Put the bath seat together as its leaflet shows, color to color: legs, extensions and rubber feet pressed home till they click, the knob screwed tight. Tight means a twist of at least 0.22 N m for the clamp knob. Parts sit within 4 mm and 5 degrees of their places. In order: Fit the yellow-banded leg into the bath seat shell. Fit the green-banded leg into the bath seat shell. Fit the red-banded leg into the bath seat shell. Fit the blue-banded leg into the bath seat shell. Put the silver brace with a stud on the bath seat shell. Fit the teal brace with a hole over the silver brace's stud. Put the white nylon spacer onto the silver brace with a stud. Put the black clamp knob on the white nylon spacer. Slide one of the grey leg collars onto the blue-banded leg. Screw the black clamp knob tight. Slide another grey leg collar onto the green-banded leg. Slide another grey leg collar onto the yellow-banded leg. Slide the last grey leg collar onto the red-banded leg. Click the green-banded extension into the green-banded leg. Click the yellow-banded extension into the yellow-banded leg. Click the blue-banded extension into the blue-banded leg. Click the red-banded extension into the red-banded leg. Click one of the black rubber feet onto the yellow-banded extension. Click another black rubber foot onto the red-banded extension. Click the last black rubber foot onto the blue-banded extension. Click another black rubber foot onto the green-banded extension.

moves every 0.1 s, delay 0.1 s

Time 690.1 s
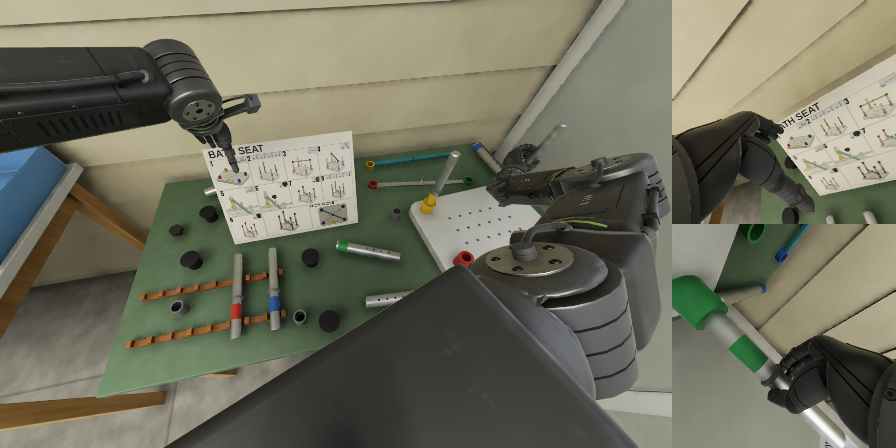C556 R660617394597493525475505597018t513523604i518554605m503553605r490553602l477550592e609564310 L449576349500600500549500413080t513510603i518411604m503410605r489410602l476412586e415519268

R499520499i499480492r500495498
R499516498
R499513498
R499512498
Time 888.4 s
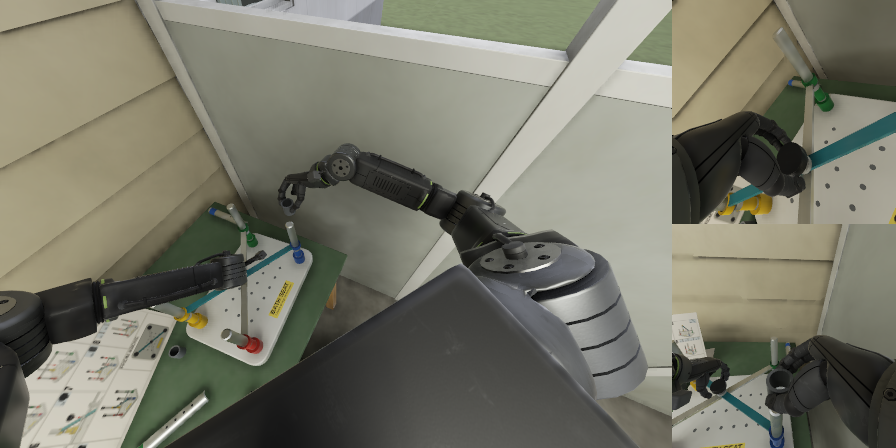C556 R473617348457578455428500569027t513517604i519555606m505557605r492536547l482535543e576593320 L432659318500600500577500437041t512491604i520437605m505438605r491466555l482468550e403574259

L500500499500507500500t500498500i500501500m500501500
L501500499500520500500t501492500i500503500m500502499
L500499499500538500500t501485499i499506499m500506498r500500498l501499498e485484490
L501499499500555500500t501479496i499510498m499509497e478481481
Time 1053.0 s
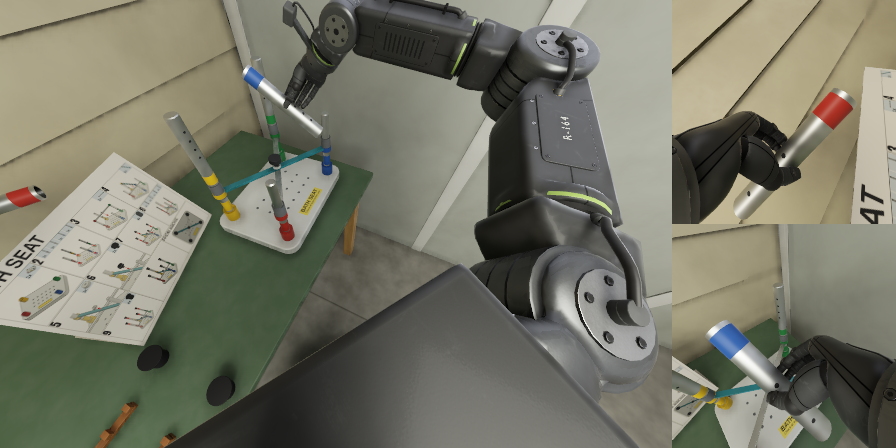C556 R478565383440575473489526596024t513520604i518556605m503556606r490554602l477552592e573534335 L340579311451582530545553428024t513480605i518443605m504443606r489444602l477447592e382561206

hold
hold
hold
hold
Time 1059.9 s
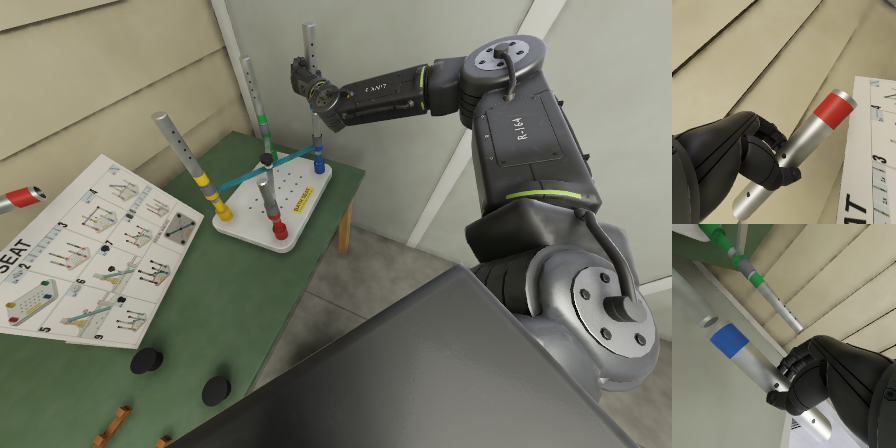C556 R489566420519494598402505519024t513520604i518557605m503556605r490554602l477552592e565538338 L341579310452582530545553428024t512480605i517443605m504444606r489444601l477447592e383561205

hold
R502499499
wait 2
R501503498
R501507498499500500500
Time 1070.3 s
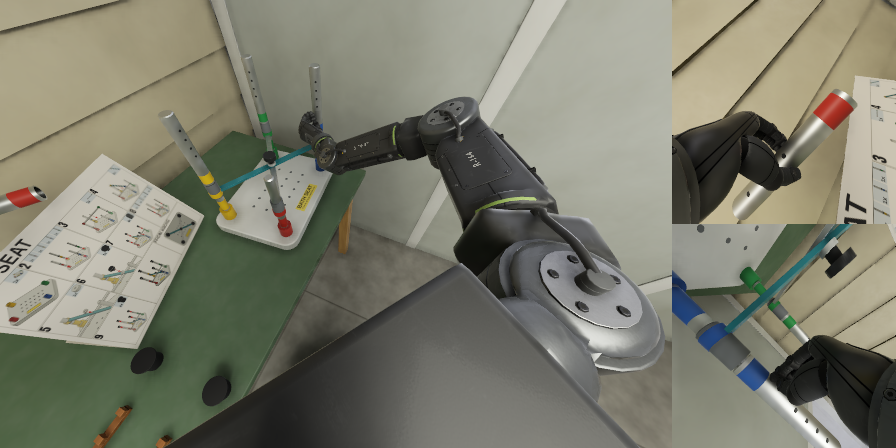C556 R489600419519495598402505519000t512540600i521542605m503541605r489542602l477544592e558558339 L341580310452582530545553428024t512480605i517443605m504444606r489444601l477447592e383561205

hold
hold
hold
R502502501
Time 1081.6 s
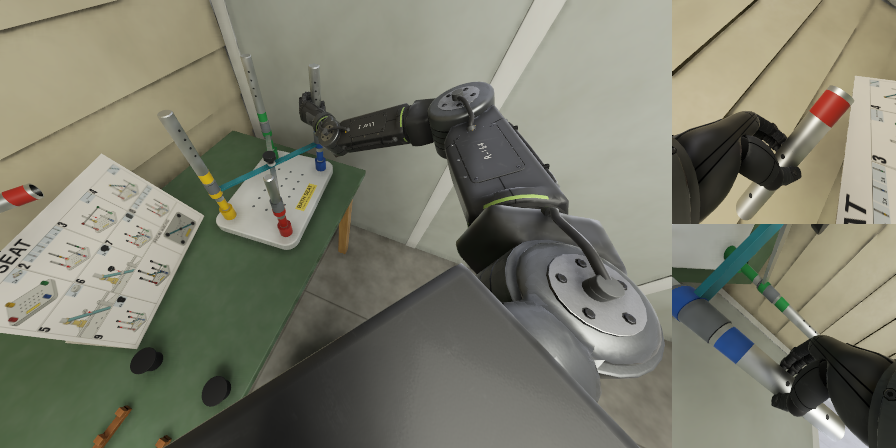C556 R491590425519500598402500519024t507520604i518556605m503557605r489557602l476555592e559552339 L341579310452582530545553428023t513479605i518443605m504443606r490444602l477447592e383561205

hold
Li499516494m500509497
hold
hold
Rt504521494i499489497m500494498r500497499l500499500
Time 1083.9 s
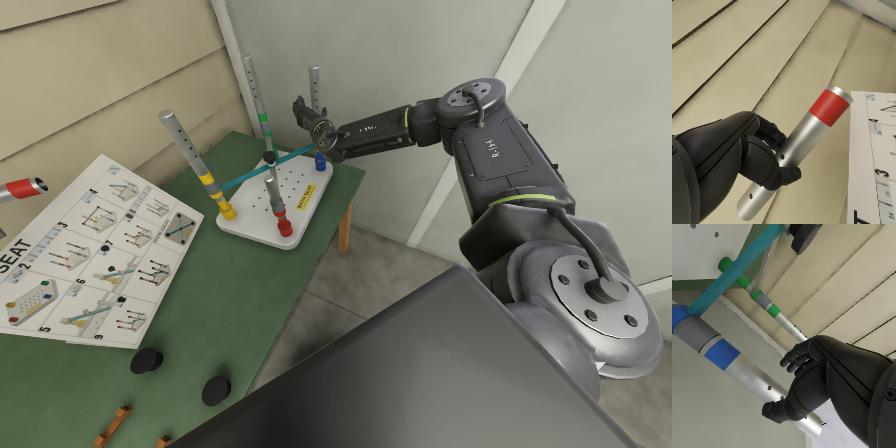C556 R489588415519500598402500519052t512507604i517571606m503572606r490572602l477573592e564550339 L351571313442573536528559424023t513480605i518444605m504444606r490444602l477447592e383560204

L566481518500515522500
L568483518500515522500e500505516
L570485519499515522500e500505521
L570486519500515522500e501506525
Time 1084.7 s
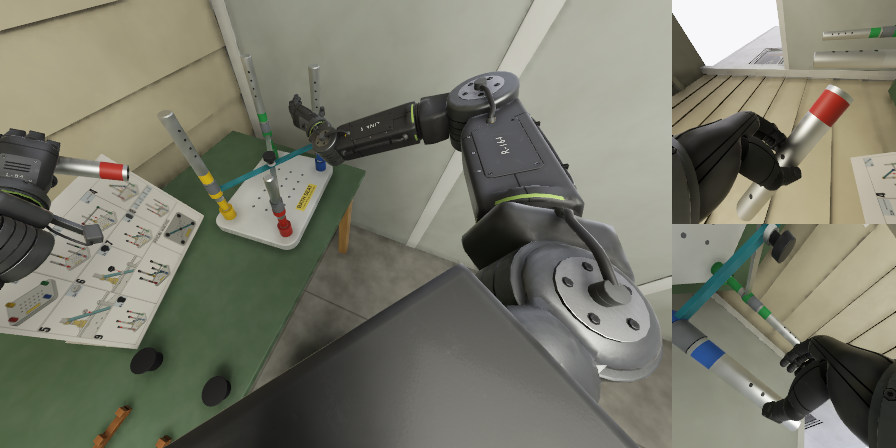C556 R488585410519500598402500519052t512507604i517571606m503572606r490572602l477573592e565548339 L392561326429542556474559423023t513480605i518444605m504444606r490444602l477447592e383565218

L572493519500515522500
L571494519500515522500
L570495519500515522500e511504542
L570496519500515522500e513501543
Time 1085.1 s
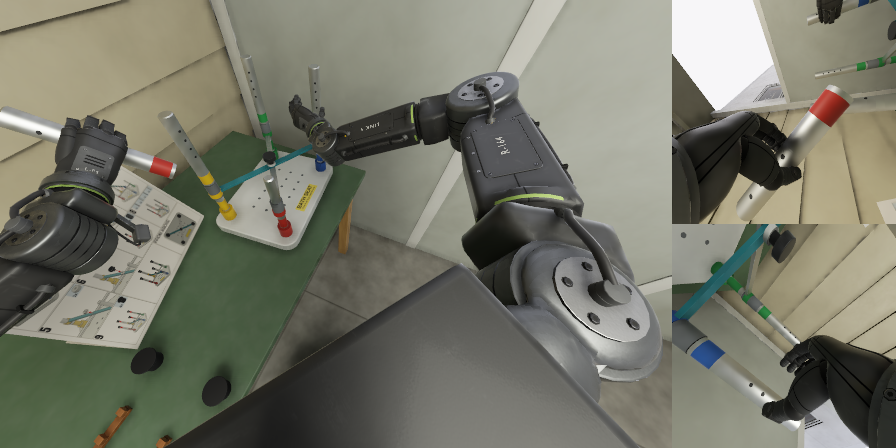C556 R488585410519500598402500519052t512507604i517571606m503572606r490572602l477573592e565549338 L414559333430526567450550429023t513480605i518444605m504444606r490444602l477447592e386568230

L569497518500515522500e515500543
L568499518499515522500e517497543
L567501518500515522500e519498542
L565503518500515522500e519494540
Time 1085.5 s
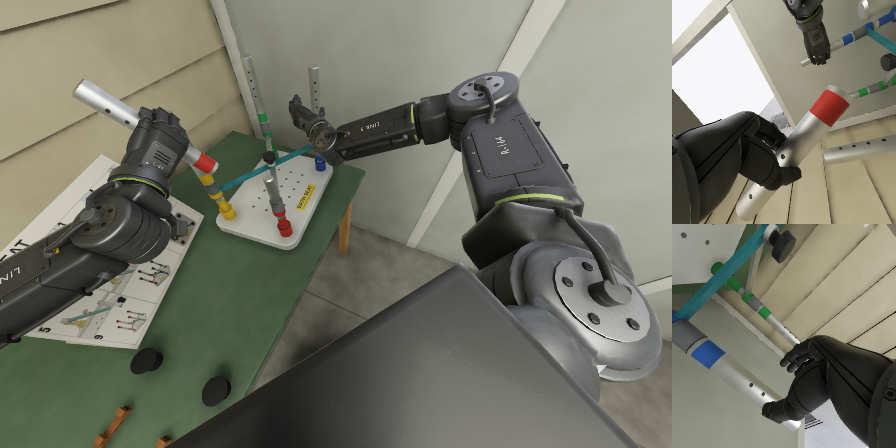C556 R488585410519500598402500519052t512507604i517571606m503572606r490572602l477573592e565549338 L435557339437510577430535438023t513480605i518444605m504444606r490444602l477447592e391567243

L564505517500515522500
L559508516500515521500
L553511514499514520500
L543513511499512518500
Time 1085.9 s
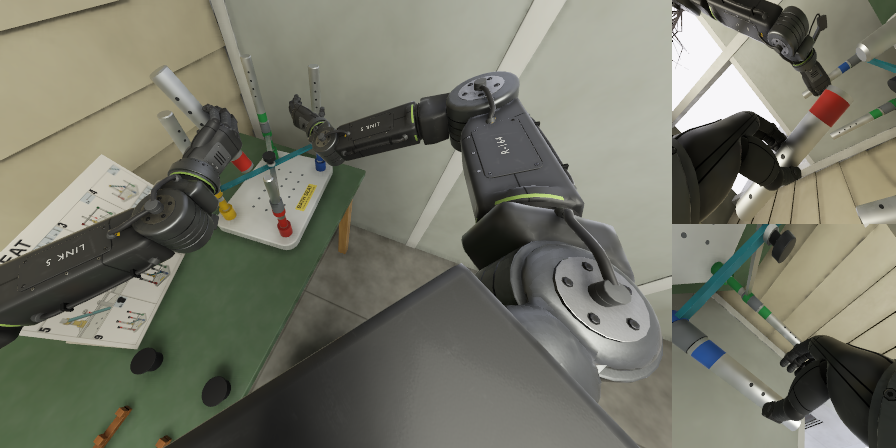C556 R488585410519500598402500519052t512507604i517571606m503572606r490572602l477573592e565549338 L454559345449497586415516450023t513480605i518444605m504444606r490444602l477447592e397565254

L532515508499510515500
L521515505500508511500
L512513502500506508500
L507510500500504505500
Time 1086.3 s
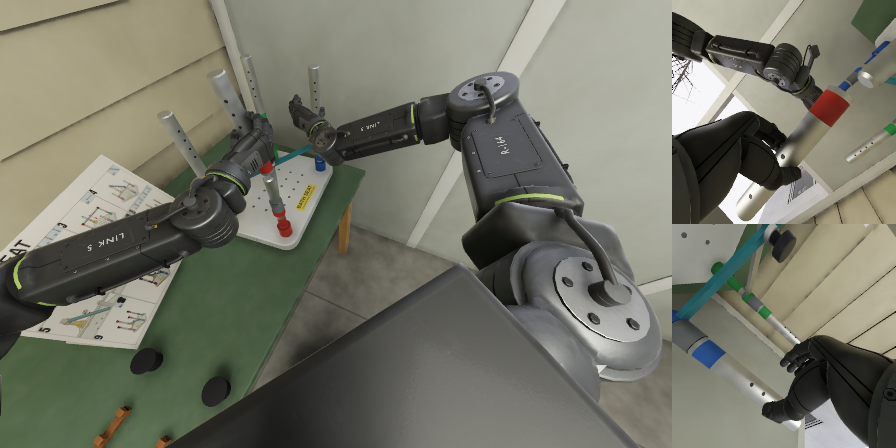C556 R488585410519500598402500519052t512507604i517571606m503572606r490572602l477573592e565549338 L465563348459490591409502459023t513480605i518444605m504444606r490444602l477447592e400565258

hold
hold
hold
hold
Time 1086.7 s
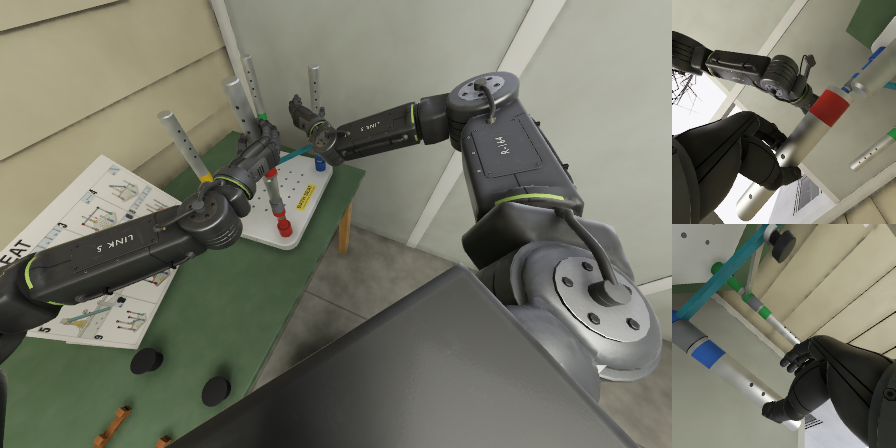C556 R488585410519500598402500519052t512507604i517571606m503572606r490572602l477573592e565549338 L466565349462489592408499462023t513480605i518444605m504444606r490444602l477447592e400566258

hold
hold
R499498498 L499499498
L498499498
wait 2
R499499499
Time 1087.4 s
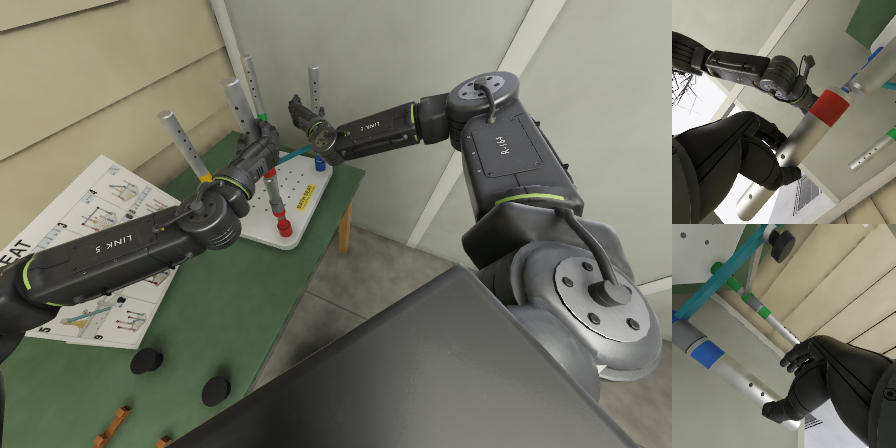C556 R488585410519500598402500519052t512507604i517571606m503572606r490572602l477573592e565548338 L466565349462489592408499461023t513480605i518444605m504444606r490444602l477447592e399566258

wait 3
L500500500500500503500
L500501500501500506500
L500501501501500508500e500491503
L500502501501499508500t500471489m500509496r500503500
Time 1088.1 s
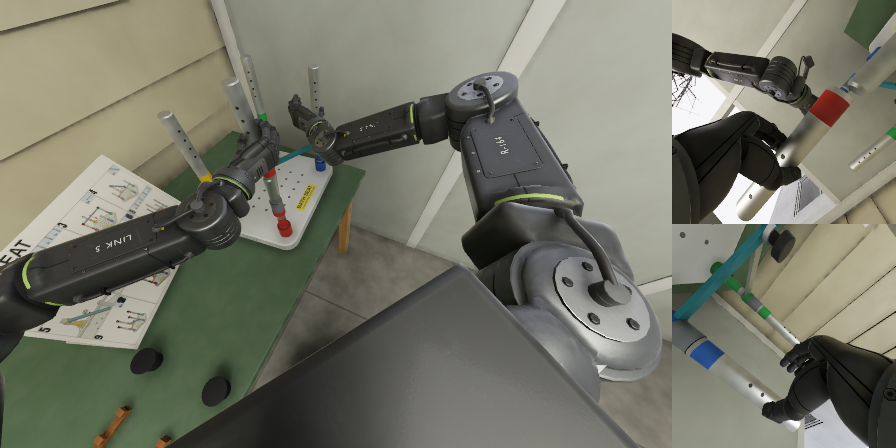C556 R488585410519500598402500519052t512507604i517571606m503572606r490572602l477573592e564549338 L466566349462487592408496461023t513480605i518444605m504444606r490444602l477447592e399565258

L500501501501499506500
hold
hold
Lr500505499
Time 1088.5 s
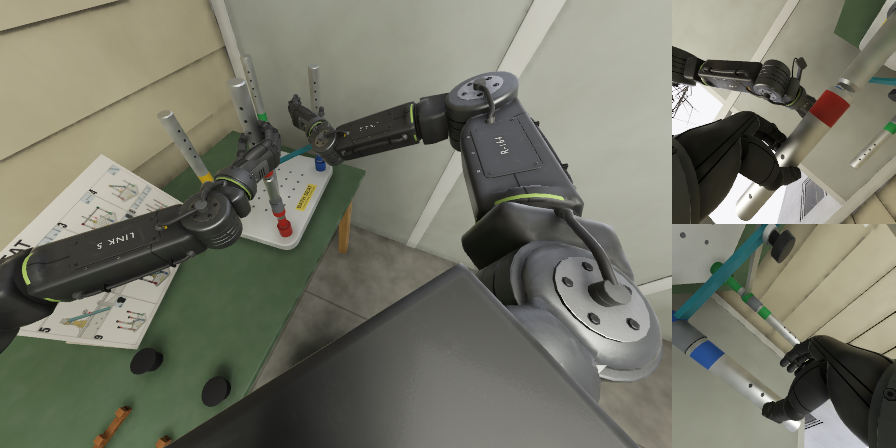C556 R487585410519500598402500519052t512507604i517571606m503572606r490572602l477573592e564549338 L466566349462484591409491461023t513479605i518444605m503444605r490444602l477447592e400563259

L499499498
hold
hold
hold
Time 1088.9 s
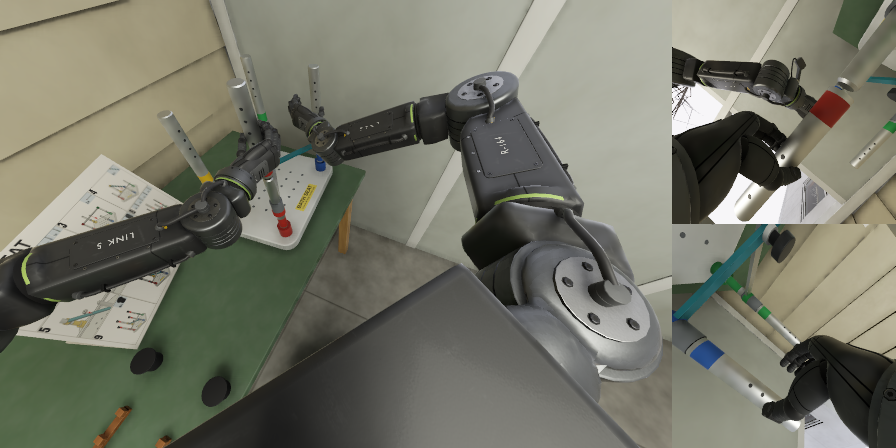C556 R488585410519500598402500519052t512507604i517571606m503572606r490572602l477573592e564549338 L466566349462484591409490461023t513480605i518444605m503444605r489444602l477447592e400563259

L500503498499500499500
L500506498498500499500
L500511498
L500512498
L500510499
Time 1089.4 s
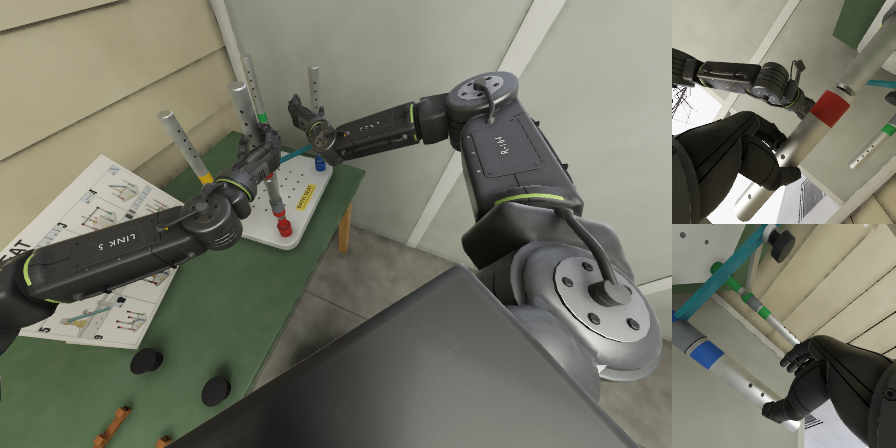C556 R488585410519500598402500519052t512507604i517571606m503572606r490572602l477573592e564549338 L466569349462486592408490461023t513480605i518444605m503444605r489444602l477447592e400565258

hold
hold
hold
hold
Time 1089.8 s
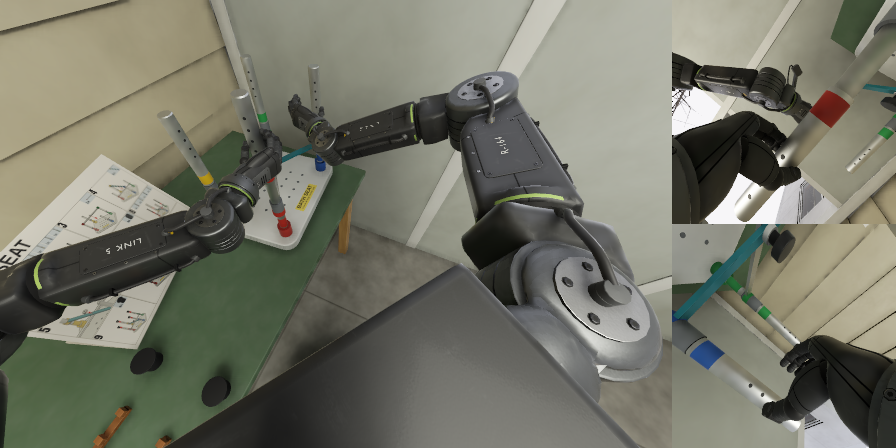C556 R488585410519500598402500519052t512507604i517571606m503572606r490572602l477573592e564549338 L466570349462486592408490461023t513480605i517444605m503444605r489444602l477447592e400566258

L500509498t501467486i499518493m501510496r501506498
L500519498t502464483i499520492m501511496
L500530498t502463483
L500534499
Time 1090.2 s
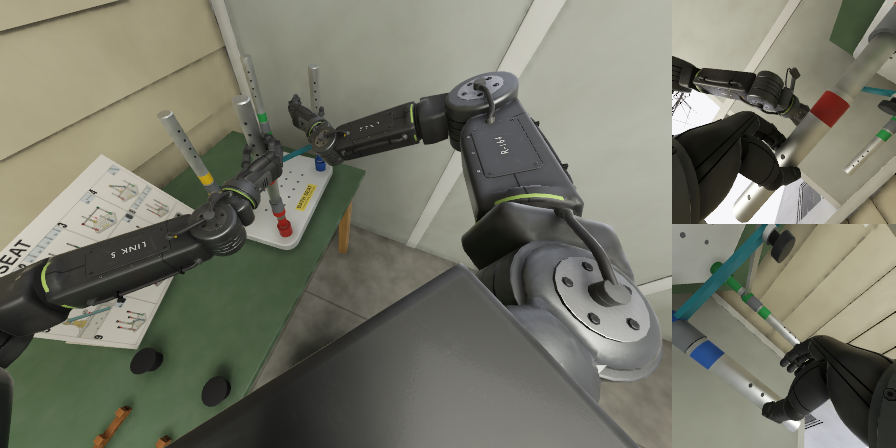C556 R488585410519500598402500519052t512507604i517571606m503572606r490572602l477573592e564549338 L466575349462486592408490461022t513479604i516444605m504444605r490445602l477447592e400569258

L500536499e505523495
L500535498
L500529498
L500521498
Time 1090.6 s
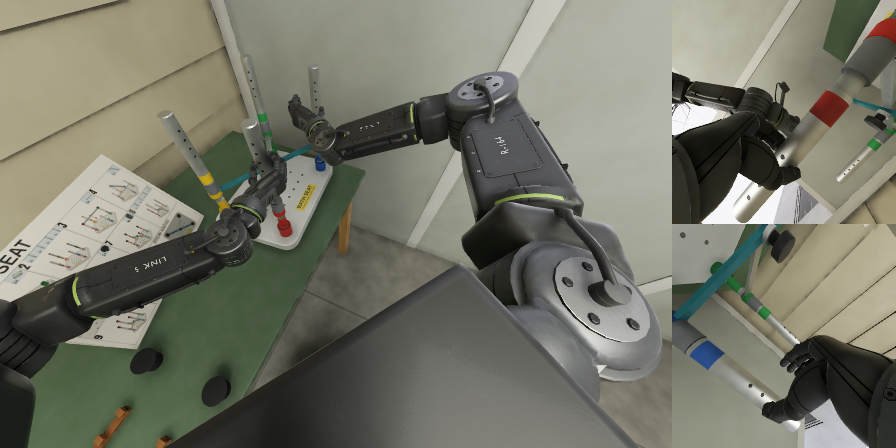C556 R488585410519500598402500519052t512507604i517571606m503572606r490572602l477573592e564549338 L466586349462486592408490461022t513479604i516444605m504444605r490445602l477447592e402576256

L500516498
L500512498
L500512498
L500513498
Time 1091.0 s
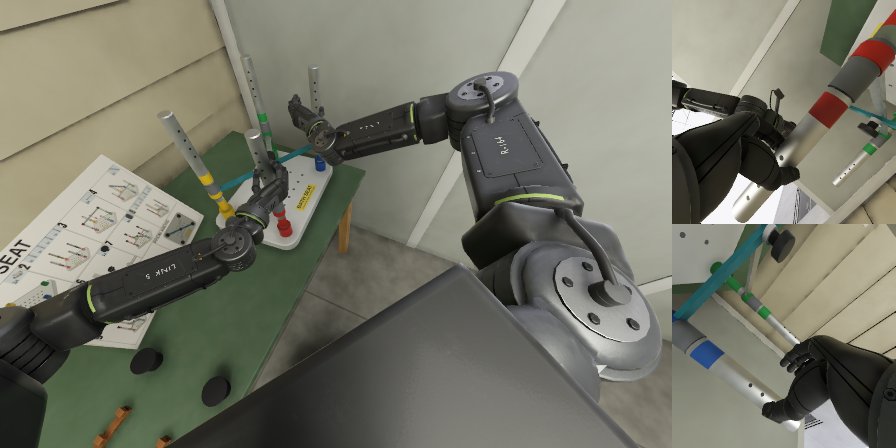C556 R487585410519500598402500519052t512507604i517571606m503572606r490572602l477573592e564549339 L465590350462485591409491461022t509479604i515444604m504444605r489444602l477447592e403579255

L500512498
Lt508463483l500502500
Lt510462482i502519494r500505499
R500499499 L501507497
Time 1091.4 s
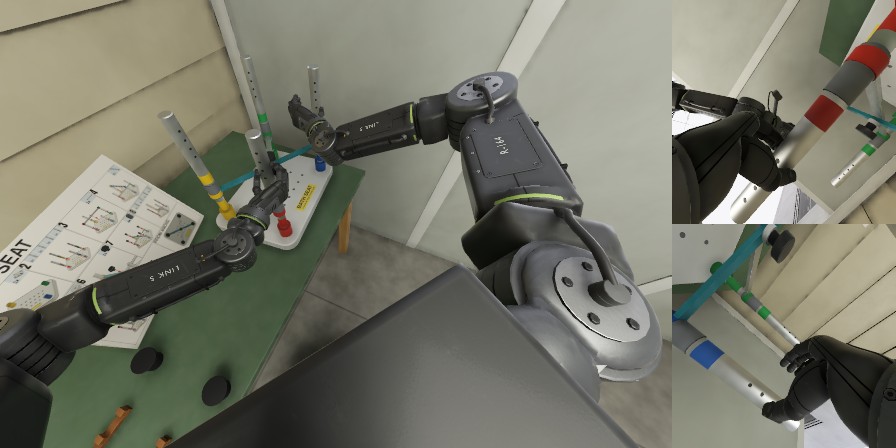C556 R487585410519500598402500519052t512507604i517571606m503572606r490572602l477573592e564549339 L465591350462485591409491461022t507479604i516444605m504444605r489444602l476447592e403580255

hold
Li501519493m500512495r501506498l501501500
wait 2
L501502497
L501499497
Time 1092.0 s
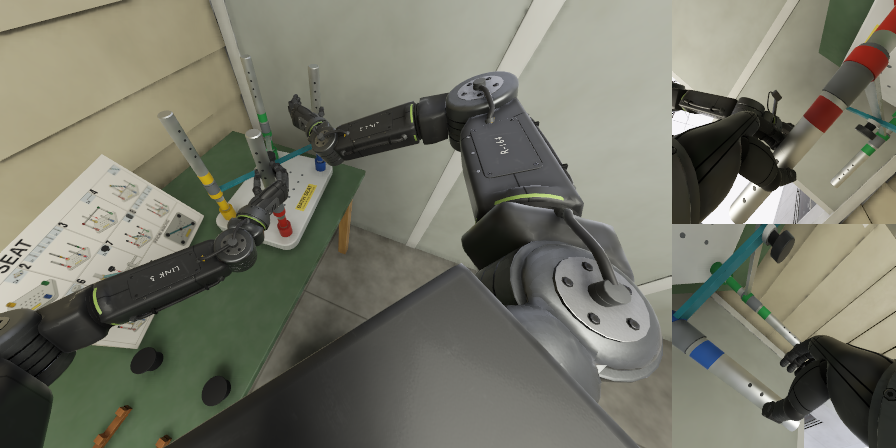C556 R487585410519500598402500519052t512507604i517571606m503572606r490572602l477573592e564549339 L465591350462485591409491461022t507479604i518444605m504444605r489444602l476447592e403581255

L501496497
L501493497
hold
hold
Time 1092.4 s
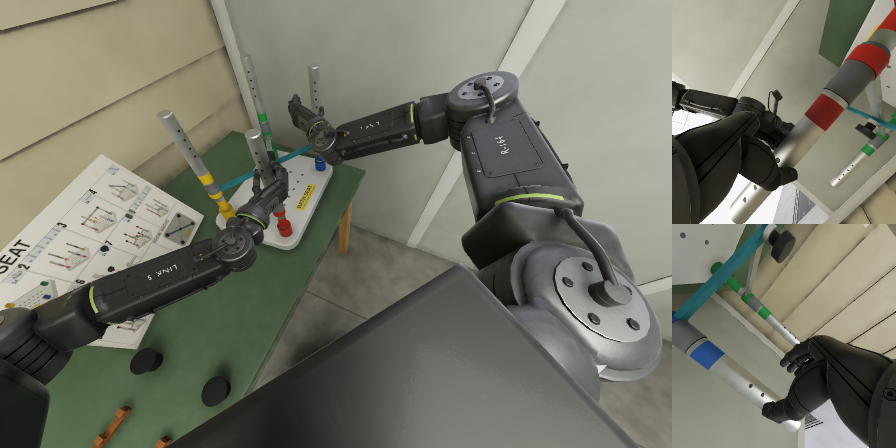C556 R488585410519500598402500519052t512507604i517571606m503572606r490572602l477573592e565548338 L465590349462486592409490461021t509478604i519444605m504444605r489444602l477447592e403579255

hold
Lt506463482r500505499l499501499
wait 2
L501496497t503471489i498514495m499509497r501504499l500502500
Lt501490498i499505499m500503499r500502500l500501500
Lt500501500i500499500m500499500r500499500l500499500
Lt500501500m501499500r500499500l500498500
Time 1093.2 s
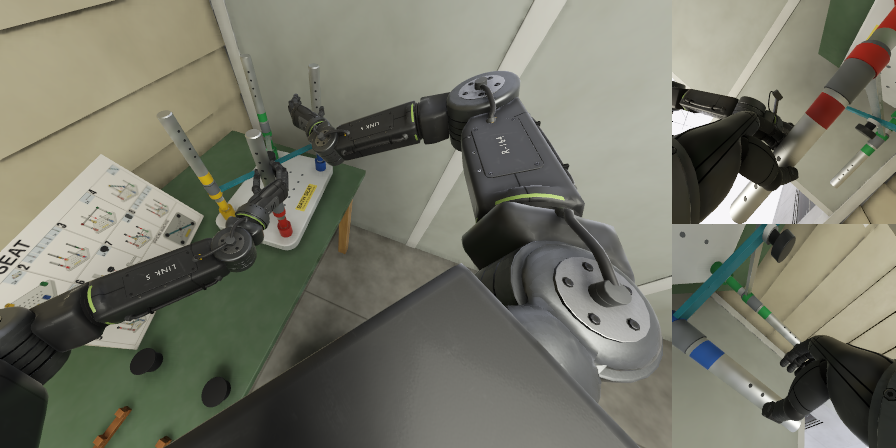C556 R488585410519500598402500519052t512507604i517571606m503572606r490572602l477573592e565548338 L466590349462486592409490461023t510479604i518443606m504444606r489443603l477447592e403579255

Lt500501500i501498500m500498500r500498500l500497500
Lt499501500i500498500m500498500r500497500l500497500
Lt500505499i500495499m500495499r500494500l500493500
Lt501511499i499490499m500490499r500490500l500487500
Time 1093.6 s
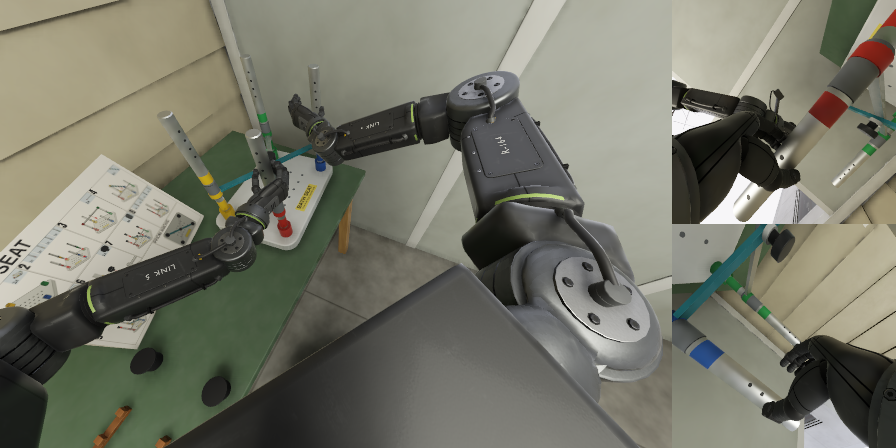C556 R488585410519500598402500519052t512507604i517571606m503572606r490572602l477573592e564548338 L466589349462486592408490461030t510482604i519440605m504440606r489439603l477442592e403579255

Lt502512500i499488500m499488500r500488500l500486500
Lt502508500i499492500m499492500r500492500
Lt501503500
Ll500497500
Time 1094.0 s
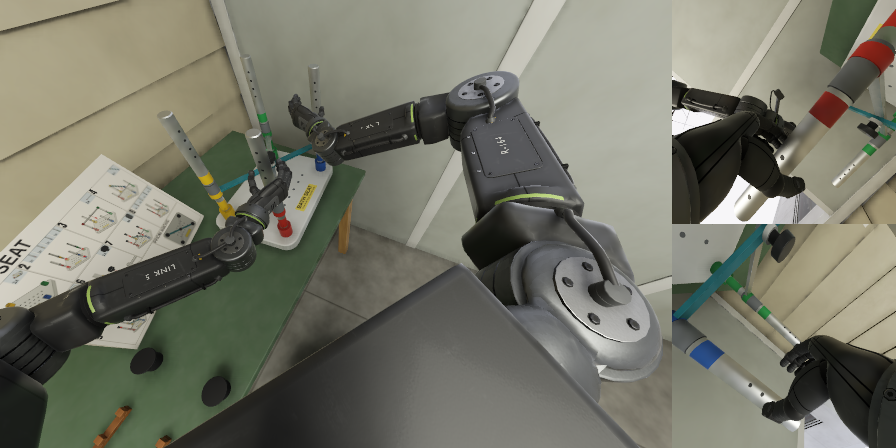C556 R488585410519500598402500519052t512507604i517571606m503572606r490572602l477573592e564548338 L466589349462486592408490461051t512493604i518429605m503429605r489429603l477428592e403579255

L501499497
L504499489
L508499478e497501495
L512497468e496501494
L514494463
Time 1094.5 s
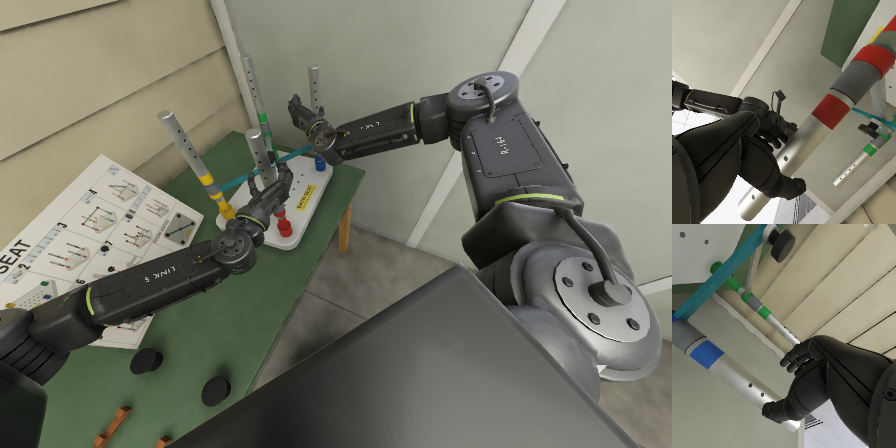C556 R488585410519500598402500519052t512507604i517571606m503572606r490572602l477573592e564548338 L467589346462486592408490461051t512493604i518429605m503429605r489428603l477426592e402579254

L513488465
L511483472
L507485482
hold
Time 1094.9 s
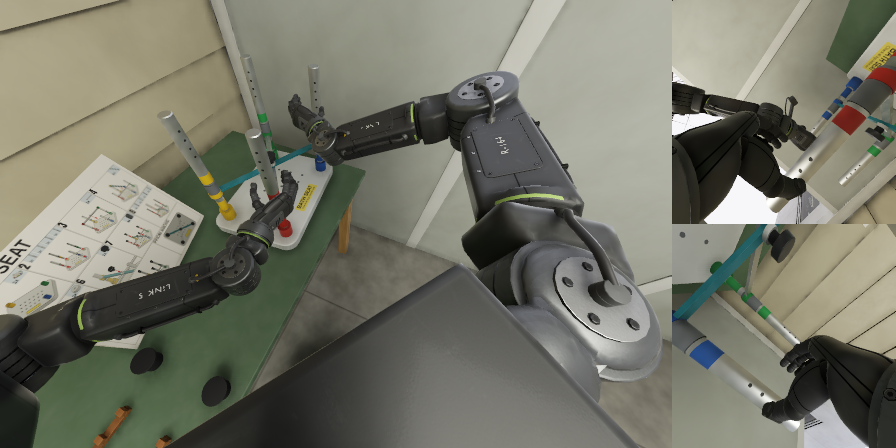C556 R488585410519500598402500519052t512507604i517571606m503572606r490572602l477573592e564548338 L471585336462486592408490461051t512493604i518429605m503429605r489428603l477426592e401579253

hold
hold
L500499498
hold
hold
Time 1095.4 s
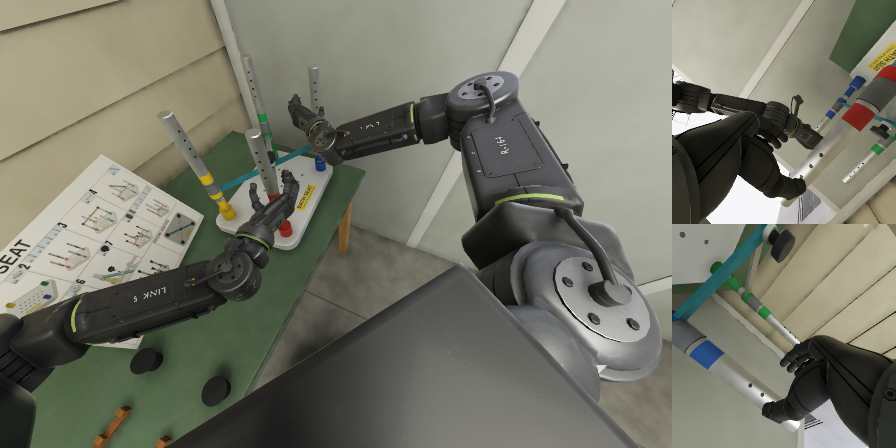C556 R488585410519500598402500519052t512507604i517571606m503572606r490572602l477573592e564548338 L472584334462486592408490461052t512493604i518429605m503429605r489428603l477426592e401579253

Lt500501501i500497501m500499500r500501499
Lt500507501i501492501m500494500r500514496l500505501
Lt500513500i501486500m501488501r501531482l502524496
Lt500515499i502487499m502484500r502535463l505541478
Lt500511498i501491498m502487499r502523459l505534462
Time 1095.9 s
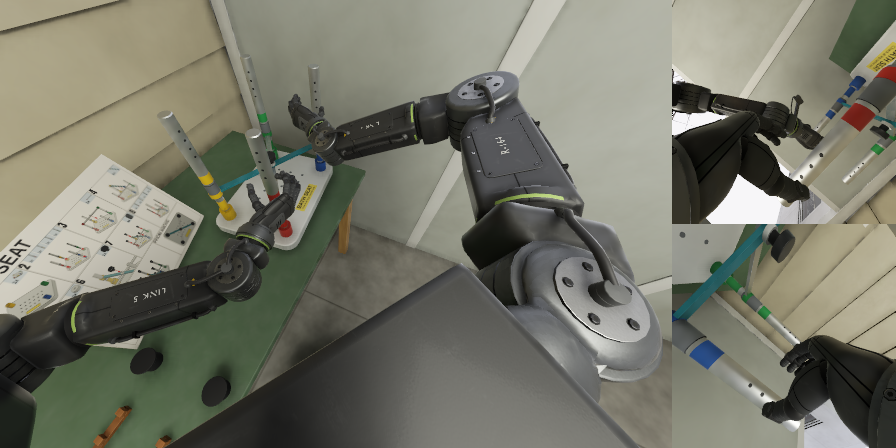C556 R488585410519500598402500519052t512507604i517571606m503572606r490572602l477573592e564548338 L472584334462486592408490461076t512505604i519415605m504418606r490459584l480452587e401579253

Li501496499m501493499r501508475l502516464
Ll500501479
Lm500499500r500500498l500499495
Lr500500498l501500498
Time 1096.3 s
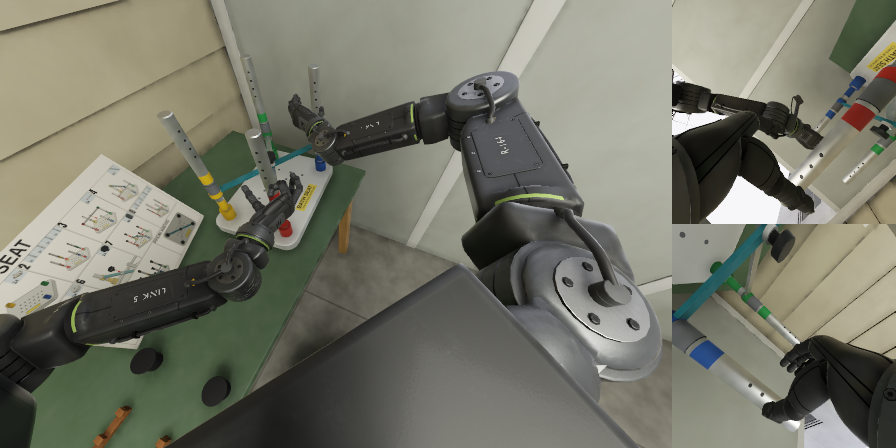C556 R488585410519500598402500519052t512507604i517571606m503572606r490572602l477573592e564548338 L472584334462486592408490461080t512510603i520411604m505411605r491467558l482468552e401579253

Ll501500499
Lr500500498
hold
hold
Lr500499499
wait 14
L497495497501497497500t500493502i500502501m500503500
L493491493503494493500t500491501i500505501m500505500
